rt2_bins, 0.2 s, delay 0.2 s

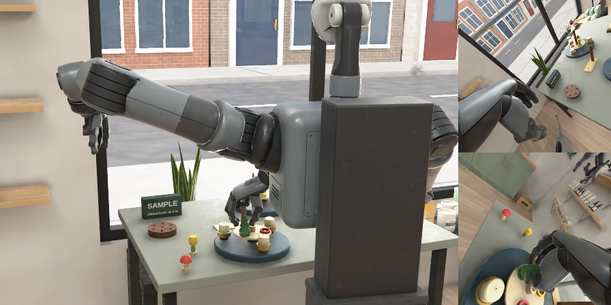R 402 140 96, 18 0 -98, 28 96 5, 26, tips 17 24 123, 25 67 125, 6 67 125, -13 41 61. L 459 529 312, 0 0 -100, -96 27 -1, 48, tips 17 -15 124, 26 -79 125, 6 -79 125, -13 -40 67. Base. Camera -1096 447 670, 96 -17 -24, -17 -98 1

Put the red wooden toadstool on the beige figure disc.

0 128 128 141 128 128 128 135 128 121 128 129 135 128 128 135 128 128 128 129 128 128 128 128 128 128 128 128 128 128 128 128 128 128 128 128 128 128 128 128 128 128
